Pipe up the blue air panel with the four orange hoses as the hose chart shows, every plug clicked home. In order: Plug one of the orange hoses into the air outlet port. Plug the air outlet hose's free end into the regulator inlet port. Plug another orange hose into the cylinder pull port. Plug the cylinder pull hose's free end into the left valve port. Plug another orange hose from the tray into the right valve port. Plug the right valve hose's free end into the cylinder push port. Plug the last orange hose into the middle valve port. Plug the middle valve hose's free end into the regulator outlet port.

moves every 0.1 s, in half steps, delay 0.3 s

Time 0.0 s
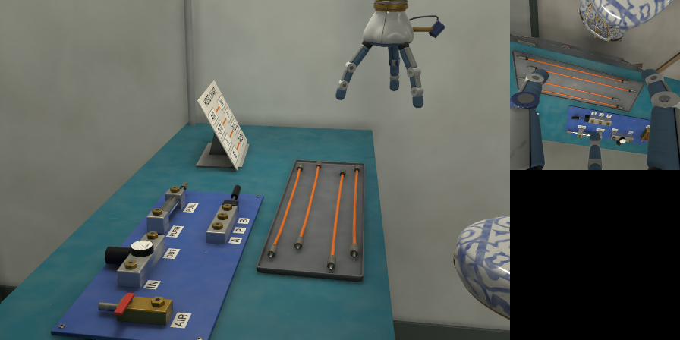C520 R560558517500600501456501410142t500418647i571541647m429541647e639497498

hold
B502502505
B508508519
B515517537
B521524553
B525528562
B526529565
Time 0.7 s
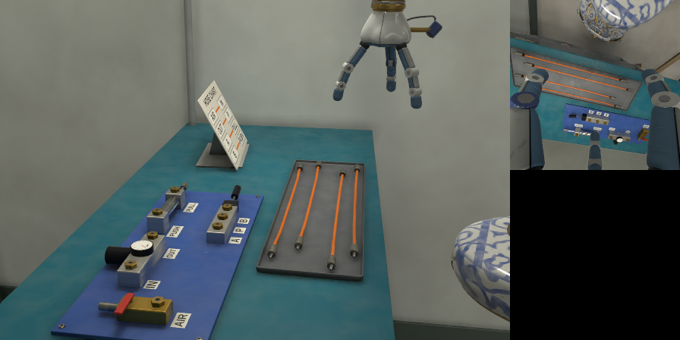C520 R555558511499600501461500408142t500418647i571541647m429541647e635497496

B524527561
B520523551
B514515534
B506507516
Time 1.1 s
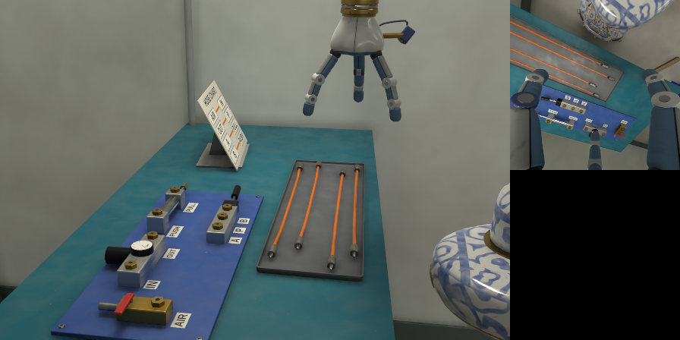C520 R538558485500600501479501402142t500418647i571541647m429541647e620497485

hold
hold
hold
hold
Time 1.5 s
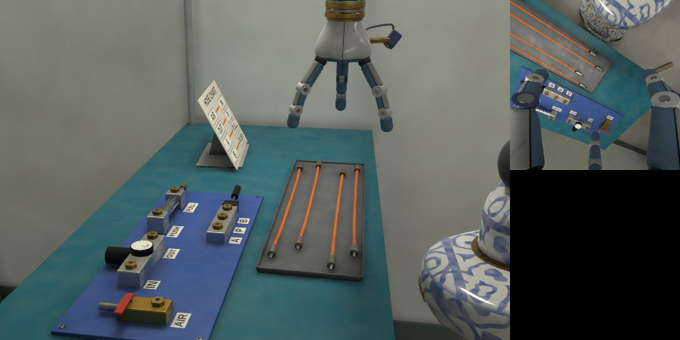C520 R534558476500600501485501401142t500418647i571541647m429541647e615497481

hold
E499501
E483514
E456536
E426560
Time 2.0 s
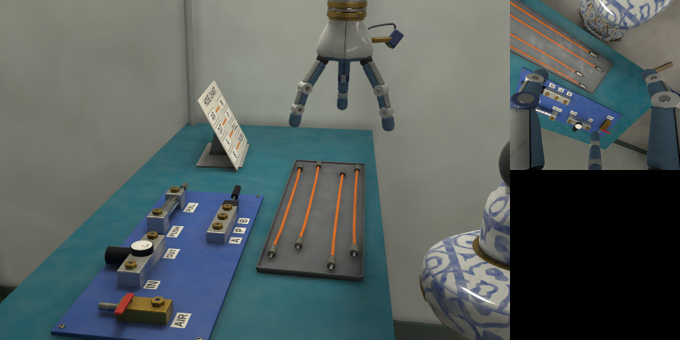C520 R534558476500600501485501401142t500418647i571541647m429541647e616497481

E411573
E417568
E445546
hold
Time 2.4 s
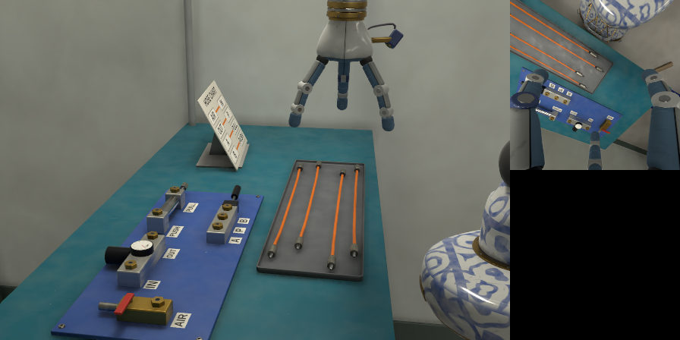C520 R534558476500600501485501401142t500418647i571541647m429541647e616497481

hold
hold
hold
hold
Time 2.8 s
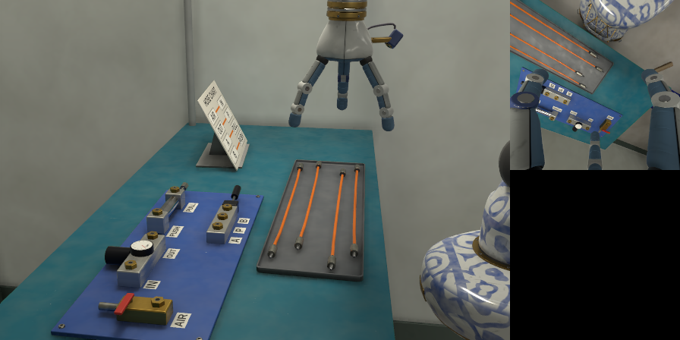C520 R534558476500600501485501401142t500418647i571541647m429541647e616497481

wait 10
R499502503499504498500t500503500i498499500m502499500
R499504503501510497500t500508500i493496500m507496500
R497508506500516496500t500512500i490494500m510494500
R495512507499522494500t500510500i491495500m509495500
R494516510499530489500t500508500i491495500m509495500
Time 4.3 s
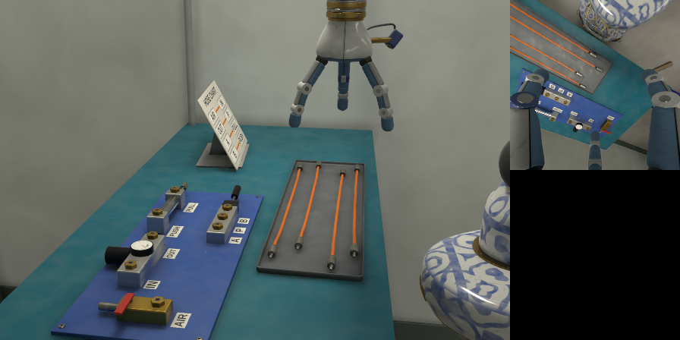C520 R534558476500600500483500401142t500420647i569540647m431540647e615497481

R494518510501534488500t500506500i491495500m509495500
R495518512499536489500t500505500i491495500m509495500
R493520513499536489500t500506500i491495500m509495500
R493520513498536488500t500507500i491495500m509495500
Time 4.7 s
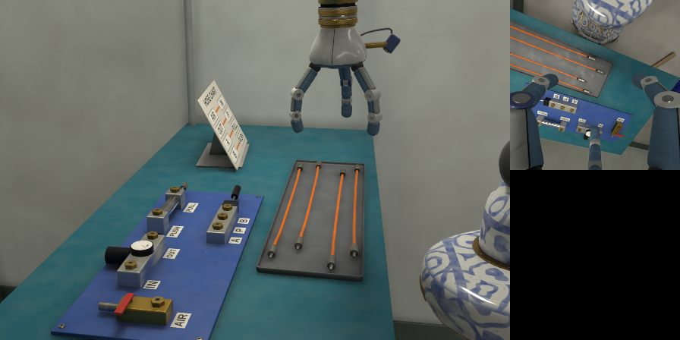C520 R533561478507600499462502407114t500434647i556532647m444532647e610497481

R495520512498536488500t500507500i491494500m509494500
R496518514501536488500t500508499i490494499m510494499
R493518513501534488500t500508499i490494495m510494495
R493520513499536489500t500508500i490494491m510494491
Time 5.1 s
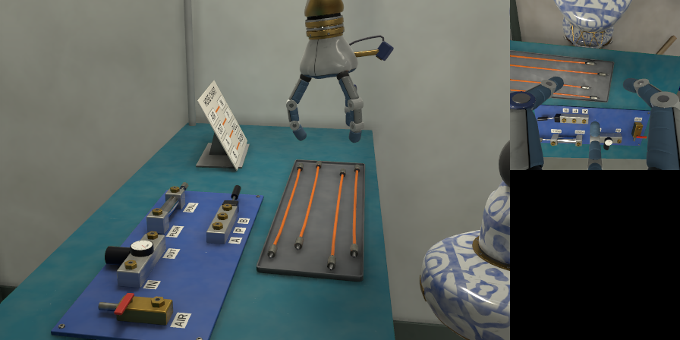C520 R532565480514599496441505419094t500441647i546527647m454527647e605498482

R493520513499536489500t500508500i489494487m511494487
R496520514499536489500t500511495i490494490m510494490
R495520512498536488500t500512491i490495495m510495495
R496520514498536488500t500511488i491495498m509495498
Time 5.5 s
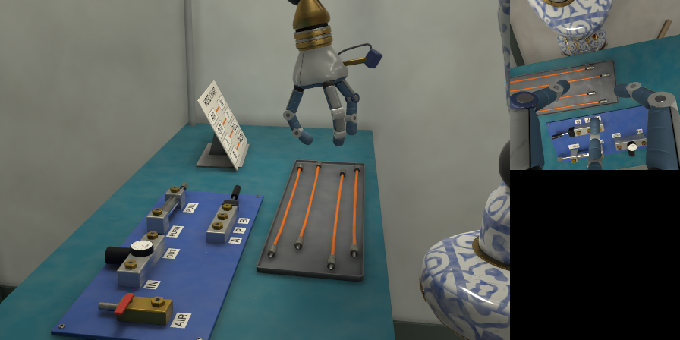C520 R531570483521597490421511440063t500452647i531518638m469518638e598499483

R494518514499536489500t500512491i495497500m505497500
R493518513499536489500t500509495i495497500m505497500
R493520513499534489500t500507498
R494520514501534488500t500505500
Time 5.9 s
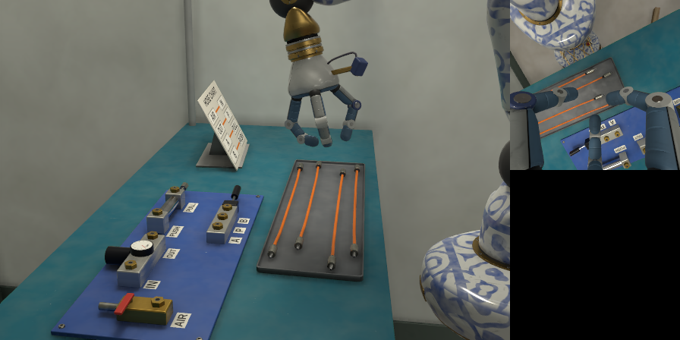C520 R531574485526595483410517460039t500466636i521512633m479512633e594500484

R496520514501536488500t500504500
R495520512498536488500t500505500
R496518514499536489500t500503499i498499499m502499499
R496518514499536489500t500504498i494497497m506497497
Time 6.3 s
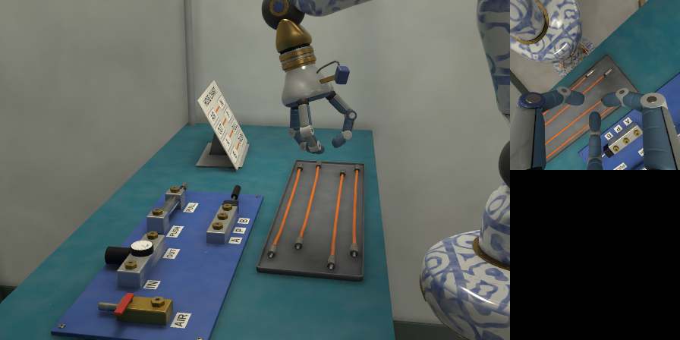C520 R529578488528593476404525484028t500475633i518510633m482510633e590502485

R495518512499536489500t500500499i499499499m501499499
R496520514499536489500t500501501i502501501m498501501
R495518512499536489500
R497518511498536488500
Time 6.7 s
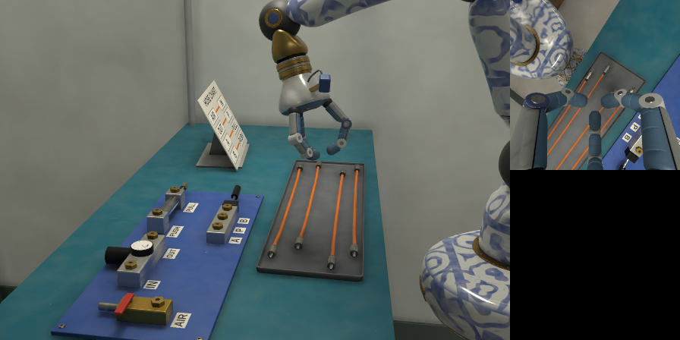C520 R528582490528590466407534513019t500480631i514508631m486508631e585504488

R496518514500536487500
R496520514501536488500
R496520514499536489500
R496520514499536489500
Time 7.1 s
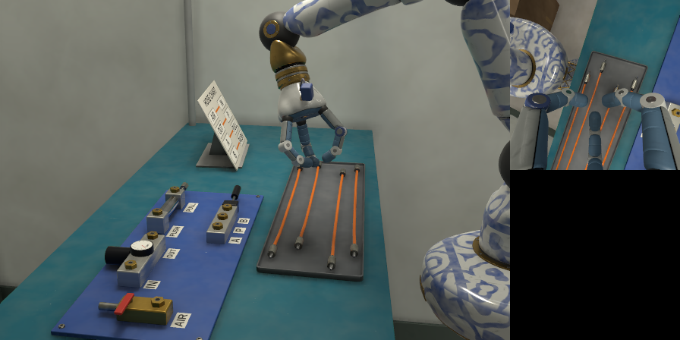C520 R527586493526587458417542536024t500480633i517510633m483510633e582506490

R496520514499536489500
R497520515499536489500
R496520514499536489500
R496520514501536488500
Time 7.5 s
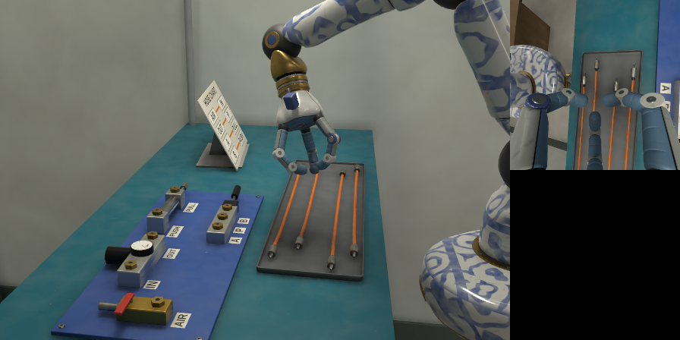C520 R526590495522585452431548554024t500480633i517510633m483510633e580507491

R498520513501536488500
R498520513499536489500
R496520514499536489500
R497518511499536489500
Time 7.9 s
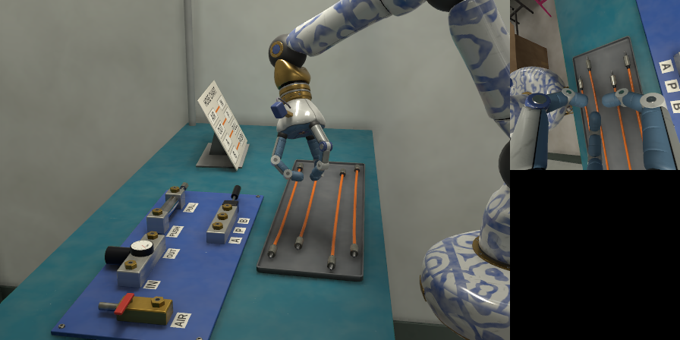C520 R525595498514583446455554571024t500480633i517510633m483510633e579508493

R496518509498536488500
R498518508498536488500
R498522505501534488500
R498530501501526493500
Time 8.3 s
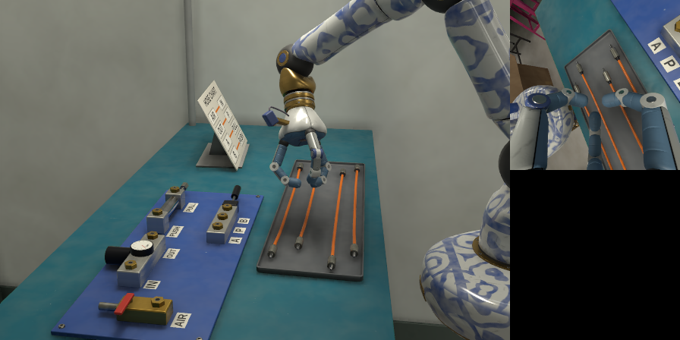C520 R524599500506581442480558579024t500480633i517510633m483510633e578509495

R498538496500518496500
R498540492501510497500
R501534488
R500520491
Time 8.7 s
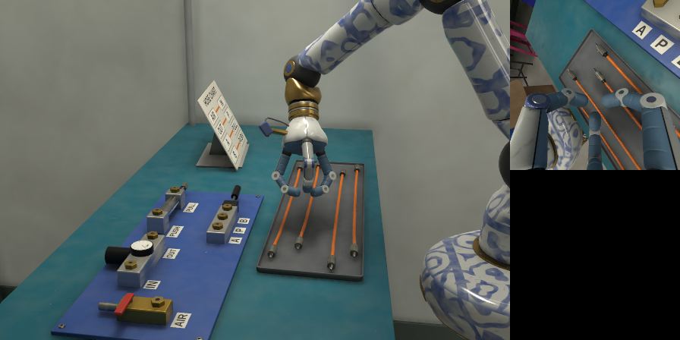C520 R524604501500581441498559581024t500480633i517510633m483510633e577509495

hold
hold
hold
R498510492500504500500
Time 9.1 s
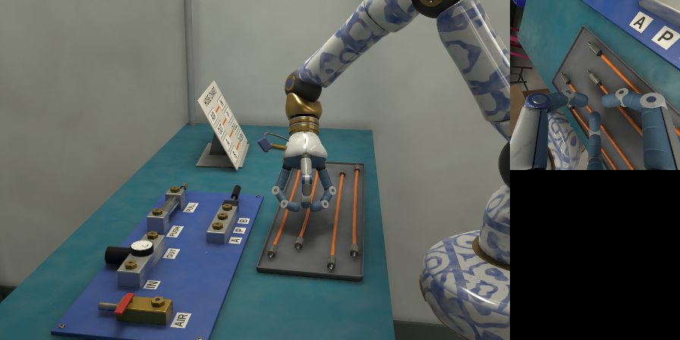C520 R523610499499581442501558581024t500480633i517510633m483510633e575510495

R497524481500508500500
R494534476500510500500
R496536475500510500500
R496532480500508500500
R499526485
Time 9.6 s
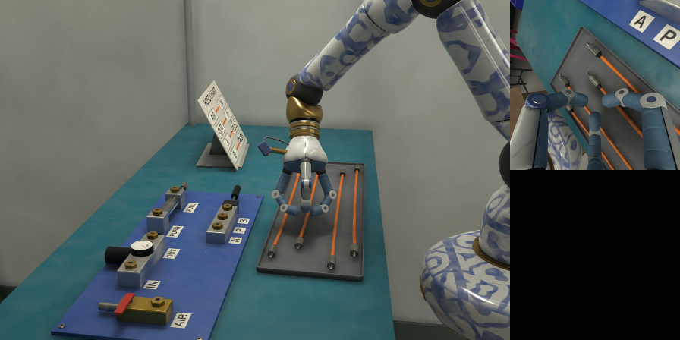C520 R523613497497581442504558581024t500480633i517510633m483510633e574511495

R498522488
R499520489
R499512494
hold
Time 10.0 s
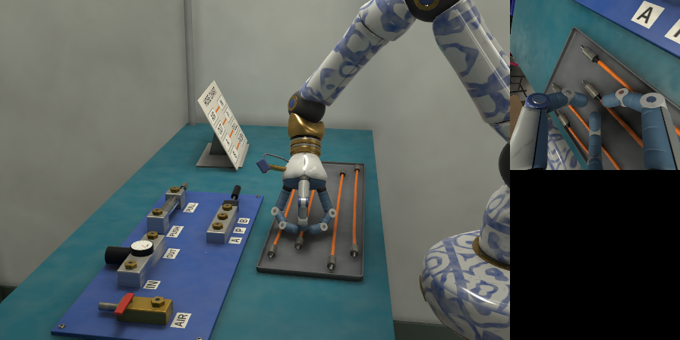C520 R522620493495581442508559581024t500480633i517510633m483510633e571512494

hold
hold
R499506498t500505500i496498500m504498500
hold
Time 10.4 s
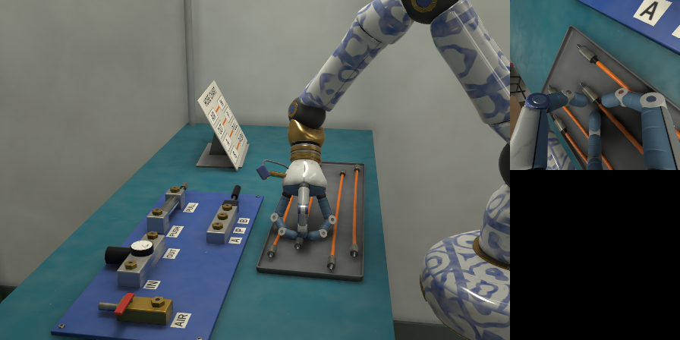C520 R522622492494581442508558581023t500480633i517509632m483509632e571513494

R501508497497500499500t500505500i496499500m505499500
R501508497t500500499i495499500m505499500
Rt500499500i496499500m504499500
R500508500i500501500m504499500
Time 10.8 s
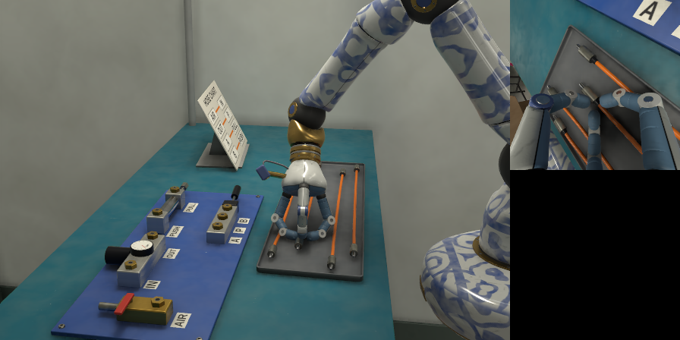C520 R522622492494581442507558581016t500484633i515507632m486507632e571513494

Rm504499500
Rm504499501
R499496498t500500501m504499501
R499484498m504499500
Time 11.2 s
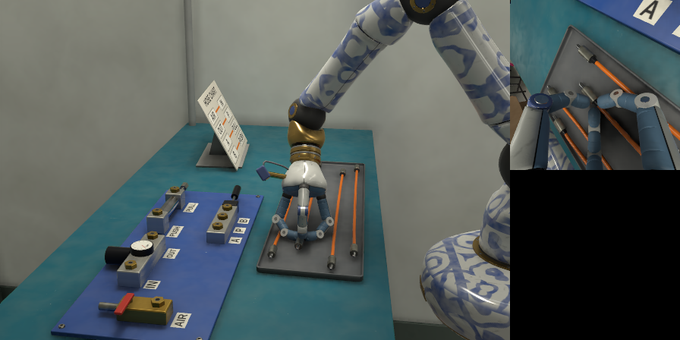C520 R522622492494581441508559580012t500483632i513505632m490504632e570513495

R500472500m505498500
R501466502t500501500m501500499
R500458500t500504498i496499498m503498497
R500454500t500506497i493497496m506497494
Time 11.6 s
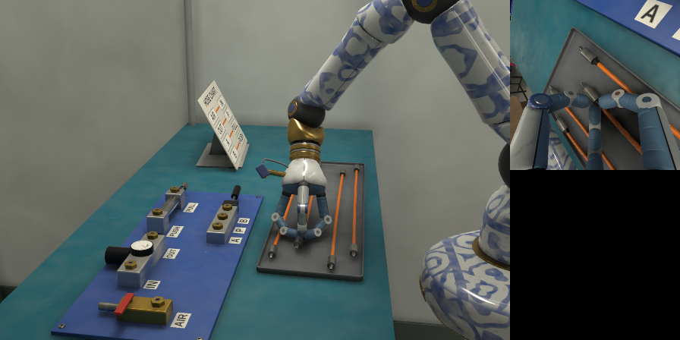C520 R522619491494581441508559580010t500483633i514507632m494503633e572512494

R500460500i493496496
R500470500m507497495
R500484500t500502499i493497496
hold
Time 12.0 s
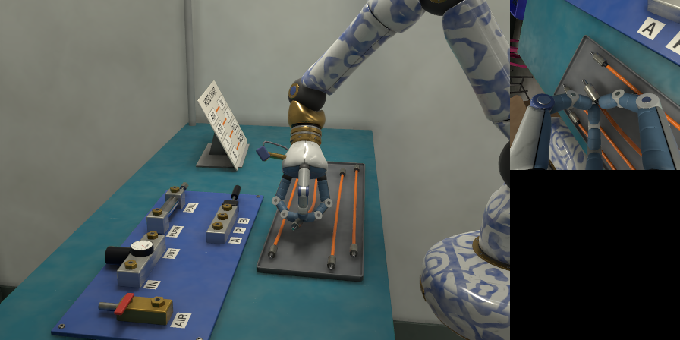C520 R522611492494581441508559580006t500488631i513507632m494502632e577509493

hold
Rm508498495
hold
R495498496504496503500
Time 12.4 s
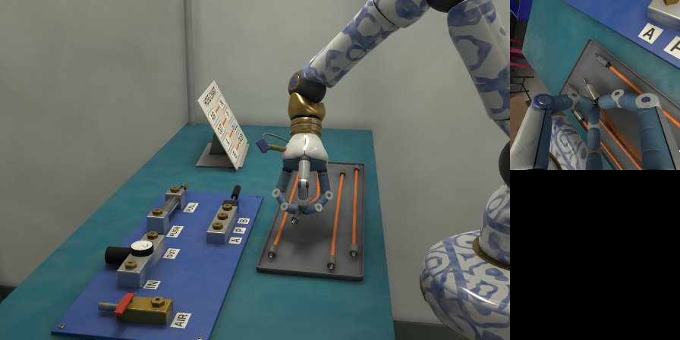C520 R522609492494581441508559580006t500488630i513507632m494501633e578508492

R493496490506492503500t500502500
R486494482511488508500i492497496
R481494476515484510500
R477492469518480513500
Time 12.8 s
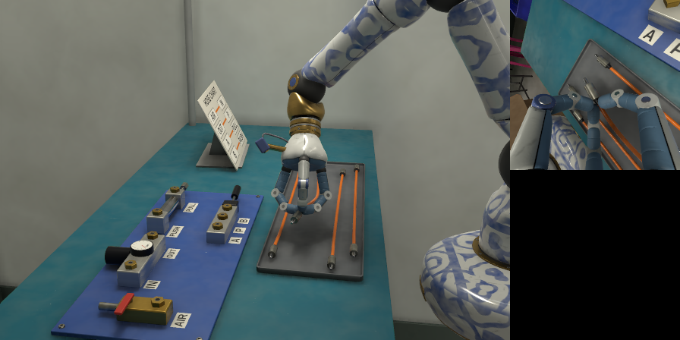C520 R521608491495582443505557582005t500489630i513506632m494501633e578508491

R471490463521476514500m508497494
R470490461522476516500t500502499
R470490461522476516500
R471490463522476516500
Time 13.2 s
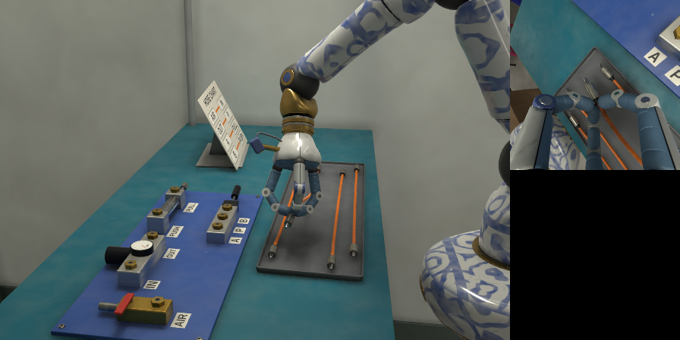C520 R516607485495588453488546588005t500489631i513506632m494501633e580506487

R471490463522474516500
R471490463522474516500
R471492463522476516500
R471492463523476517500
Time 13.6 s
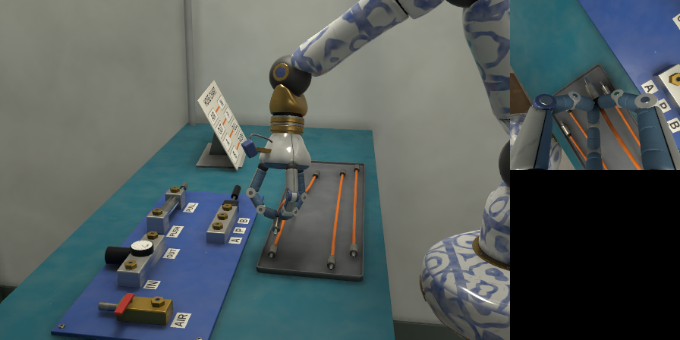C520 R509605477492594467467529590005t500489631i513506632m494501633e582505482

R472492465523476517500
R472490465525474516500
R471490463524474515500
R471492463522476516500
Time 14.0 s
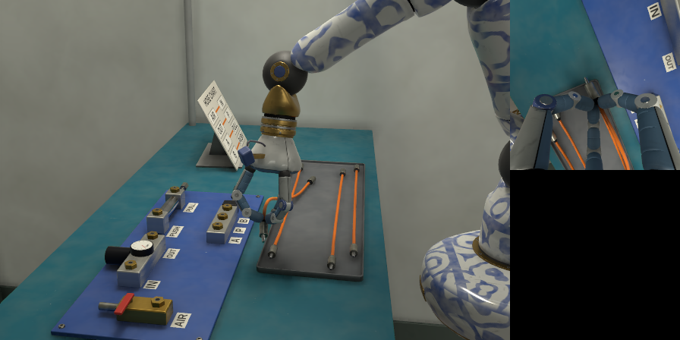C520 R503603470486597481449509585005t500489631i513506632m494501633e583505477

R472492465522476516500
R472492465522474516500
R471492463522474516500
R472492465523476517500
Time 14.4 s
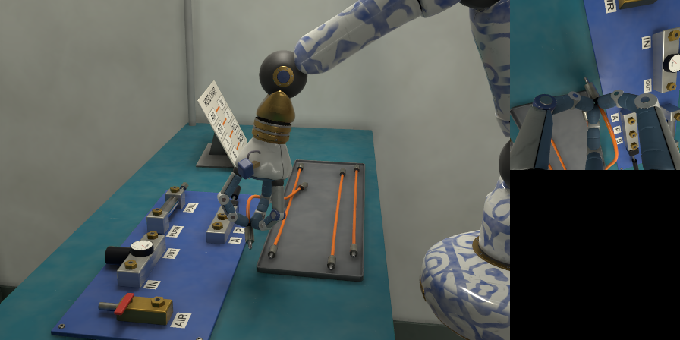C520 R496602463478597494434489574005t500489631i513506632m494501633e583505472

R475492466523476517500
R476494468522474516500m509498494
R477494469522474516500
R477494469522474516500
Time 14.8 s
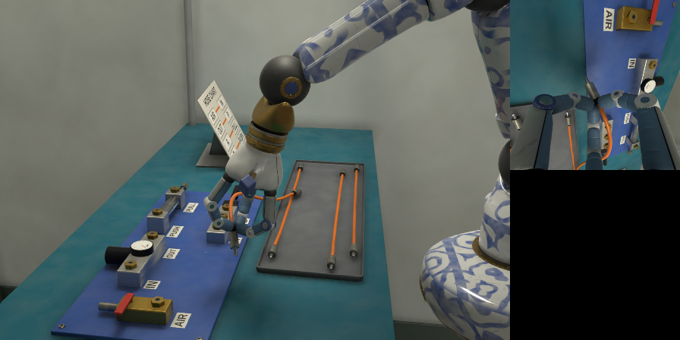C520 R490600456466594505424470557005t500489631i513506632m494501633e583506466

R477492469523476517500i493497497m508498495
R473492467523476517500t500501500i494498497m507499496e503510462
R468492461522474516500e498514458
R466492457522474516500e496516459
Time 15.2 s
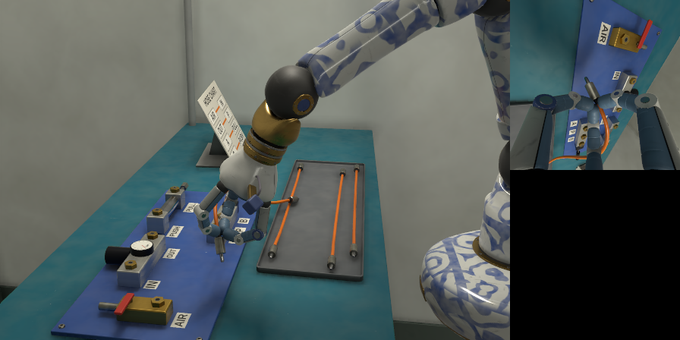C520 R484598449455588512419453536005t500489631i513506632m494501633e583507460

R465492460523474517500
R469490462523476517500
R469490462523474517500
R473494467522476516500
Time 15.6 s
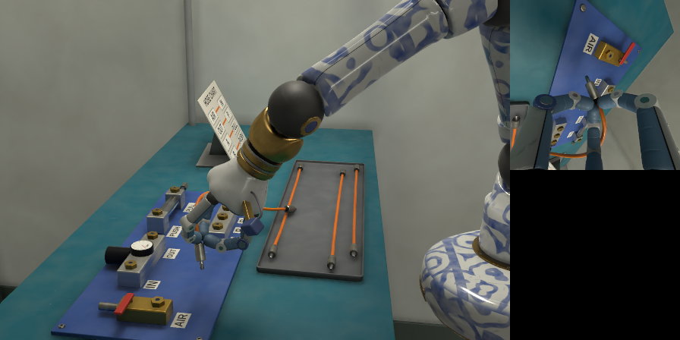C520 R477596441442580517421440512005t500489631i512506633m494501634e583511452

R473498471521476514500
R475504475518480513500
R477512483512486510500
R478520493506492506500
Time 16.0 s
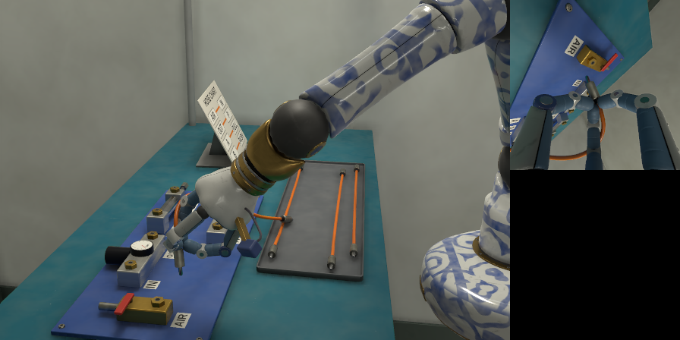C520 R470595434431570517428432488005t500489631i512506633m494501634e583514445

R482524500
R489516501
hold
hold
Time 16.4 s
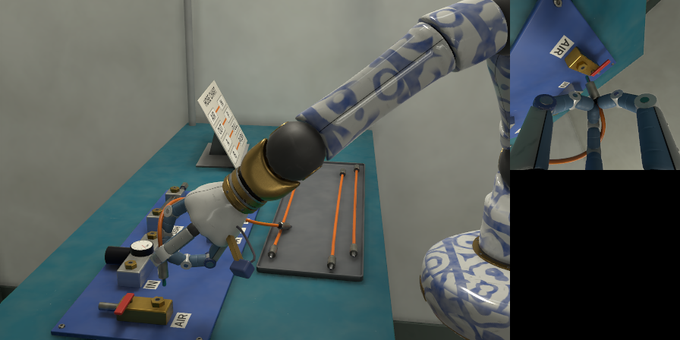C520 R466599431427566516432430479005t500489631i512506633m494501634e580518440

hold
hold
R500500500504500500500
R501502497510500502500
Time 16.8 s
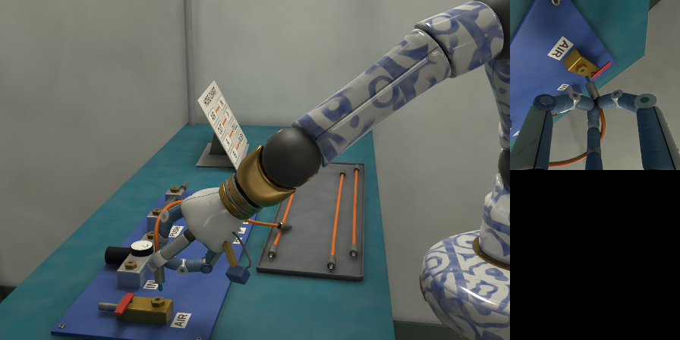C520 R465599431427566516432430479005t500489631i512506633m494501634e580519439

R500504496514500501500
R501504497515500503500
R501504497515500503500
R501504497513502502500
R501508497
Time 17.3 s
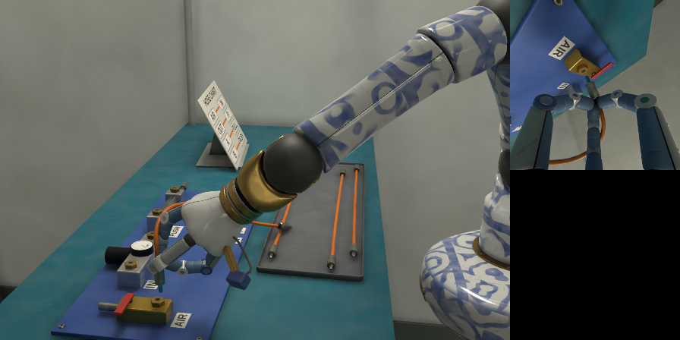C520 R465600431426564521433431474005t500489631i512506633m494501634e581521435

R499512498503500501500
R500510500
hold
hold
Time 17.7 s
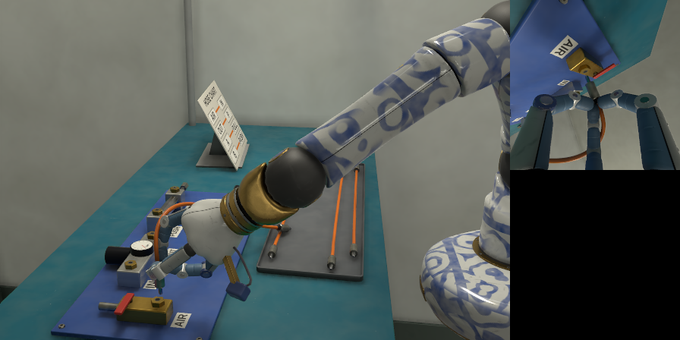C520 R465601430425561526433432469005t500489631i512506633m494501634e581524432

hold
R500500500
R497502499501500502500
R496504502
R495504503
R496504505
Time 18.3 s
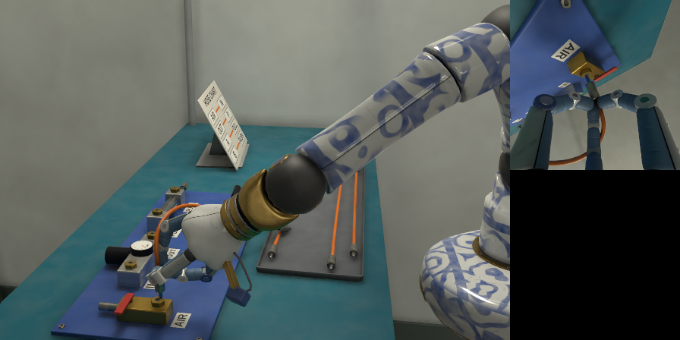C520 R465602430425561526434432469005t500489631i512506633m494501634e581525431

R495504503
R498506501
R500508500
R503506501i494497497
